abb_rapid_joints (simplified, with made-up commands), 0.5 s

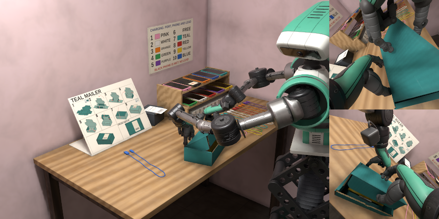R joints 74 28 -84 118 28 -94 88, 451 7 136, 10 1 -100, 99 -5 10, 49, tips 14 11 124, 24 75 125, 7 75 125, -10 41 66, -22 40 59. L joints 71 25 -74 65 100 -65 -54, 542 33 60, -8 0 -100, -8 100 1, 75, tips 13 -2 124, 23 -91 125, 7 -92 125, -10 -40 66, -21 -40 59. Torso joints 277. Base. Camera -32 1623 921, 37 -85 -38, -92 -39 -2
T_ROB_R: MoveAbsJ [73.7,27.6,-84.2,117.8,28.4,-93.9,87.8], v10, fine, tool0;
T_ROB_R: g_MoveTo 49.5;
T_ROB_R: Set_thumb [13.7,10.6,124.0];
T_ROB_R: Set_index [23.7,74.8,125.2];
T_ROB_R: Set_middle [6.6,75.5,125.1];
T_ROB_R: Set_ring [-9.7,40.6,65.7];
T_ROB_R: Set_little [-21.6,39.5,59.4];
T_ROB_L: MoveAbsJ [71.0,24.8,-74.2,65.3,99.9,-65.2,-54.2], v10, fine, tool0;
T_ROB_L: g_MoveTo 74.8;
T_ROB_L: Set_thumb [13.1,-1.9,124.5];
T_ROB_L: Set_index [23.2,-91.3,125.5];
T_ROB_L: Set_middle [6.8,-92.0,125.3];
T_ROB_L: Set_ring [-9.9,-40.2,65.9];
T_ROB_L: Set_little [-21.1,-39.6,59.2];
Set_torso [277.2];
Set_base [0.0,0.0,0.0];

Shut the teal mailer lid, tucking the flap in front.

T_ROB_R: MoveAbsJ [69.9,26.6,-99.4,121.3,-0.9,-96.8,100.1], v150, fine, tool0;
T_ROB_R: g_MoveTo 25.9;
T_ROB_R: Set_thumb [15.9,22.9,123.7];
T_ROB_R: Set_index [23.7,72.9,125.2];
T_ROB_R: Set_middle [6.6,72.9,124.6];
T_ROB_R: Set_ring [-9.7,40.5,65.1];
T_ROB_R: Set_little [-21.6,39.6,59.2];
T_ROB_L: MoveAbsJ [70.9,24.8,-74.2,65.1,100.0,-65.1,-54.2], v10, fine, tool0;
T_ROB_L: g_MoveTo 75.0;
T_ROB_L: Set_thumb [16.6,-1.9,124.5];
T_ROB_L: Set_index [23.9,-91.5,125.5];
T_ROB_L: Set_middle [6.7,-92.2,125.3];
T_ROB_L: Set_ring [-9.9,-40.1,65.7];
T_ROB_L: Set_little [-20.8,-39.6,59.2];
Set_base [0.0,0.1,0.0];
